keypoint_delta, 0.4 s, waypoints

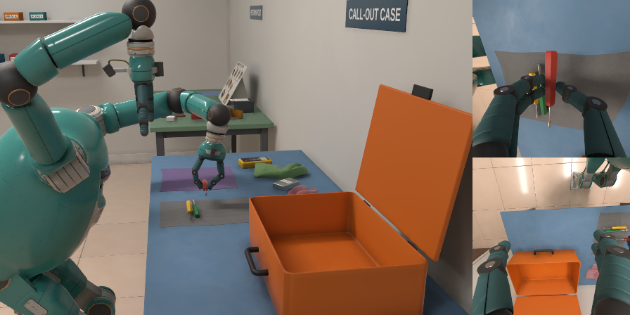R -206 238 1147, 0 100 0, -14 0 99, 126, tips 0 -75 146, 12 74 147, -12 74 147. L -104 548 1626, -21 98 -3, 98 21 6, 14, tips 0 15 145, 12 -17 146, -12 -16 146. Base. Camera 1419, 0 27 96, 100 1 0

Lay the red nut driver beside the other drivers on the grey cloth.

R500500501 L500516471481496498508501498t500488496i500510497m500510496 B500500500
